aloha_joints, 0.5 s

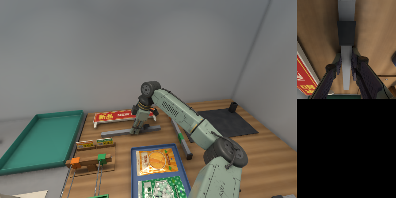R joints 36 80 -74 93 97 -93 -51, 740 162 825, -11 33 -94, -95 -31 0, 20. Torso joints 599. Base. Head 9 33. Camera 244 13 1348, 83 12 -55, 15 -99 0
[0.626, 1.395, -1.300, 1.618, 1.686, -1.628, -0.896, 0.16, 0.599, 0.000, 0.000, 0.000, 0.150, 0.581]

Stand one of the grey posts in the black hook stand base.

[0.618, 1.431, -1.262, 1.610, 1.706, -1.662, -0.899, 0.08, 0.599, 0.000, 0.000, 0.000, 0.152, 0.580]
